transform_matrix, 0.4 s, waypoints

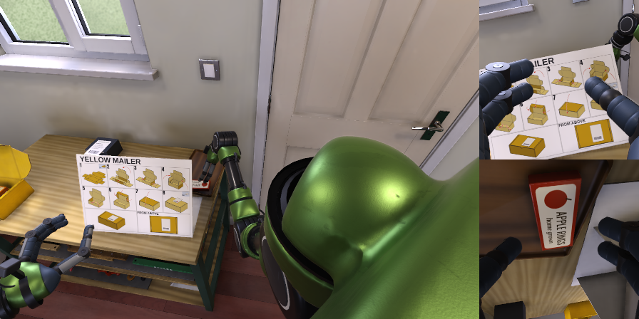R 625 -507 87, 27 38 -88, -64 76 13, 67, tips 0 -42 146, 12 42 147, -12 42 147. L 542 -47 336, 47 -88 2, -85 -46 -26, 45, tips 0 32 146, 12 -30 147, -12 -30 147. Base. Head -52 42. Camera 85 -68 782, 46 -58 -67, -79 -62 0
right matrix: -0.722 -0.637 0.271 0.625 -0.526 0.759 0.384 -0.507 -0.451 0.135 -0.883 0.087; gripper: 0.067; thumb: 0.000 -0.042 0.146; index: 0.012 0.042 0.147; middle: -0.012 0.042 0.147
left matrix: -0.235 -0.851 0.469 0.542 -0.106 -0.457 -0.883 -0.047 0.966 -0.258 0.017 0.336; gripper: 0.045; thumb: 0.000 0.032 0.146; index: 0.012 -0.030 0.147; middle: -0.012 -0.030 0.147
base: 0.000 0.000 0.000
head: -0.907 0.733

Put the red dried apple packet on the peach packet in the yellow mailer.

right matrix: -0.733 -0.619 0.284 0.644 -0.510 0.775 0.373 -0.485 -0.451 0.129 -0.883 0.051; gripper: 0.060; thumb: 0.000 -0.040 0.145; index: 0.012 0.039 0.147; middle: -0.012 0.039 0.146
left matrix: -0.235 -0.851 0.469 0.542 -0.106 -0.458 -0.883 -0.047 0.966 -0.258 0.017 0.336; thumb: 0.000 0.032 0.145; index: 0.012 -0.031 0.147; middle: -0.012 -0.031 0.147
